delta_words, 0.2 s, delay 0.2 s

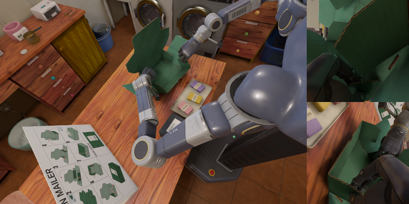R 117 648 646, -32 91 27, -65 0 -76, 1, tips 15 36 125, 24 53 126, 6 52 126, -10 40 66, -21 39 59. L -117 692 548, -47 78 41, -65 1 -76, 0, tips 13 -37 124, 22 -50 125, 6 -49 124, -10 -43 56, -22 -42 51. Base. Camera 1550, -9 87 49, 99 10 0

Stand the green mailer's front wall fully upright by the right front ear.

R left 6 down 6 away 7 tipnear 2 tipright 2 close 1t503524490i497489494m499488493r500500497l501500497 L left 1 down 6 near 1 tipnear 1 open 1t508476490i499511495m499511494r500501500l501500500
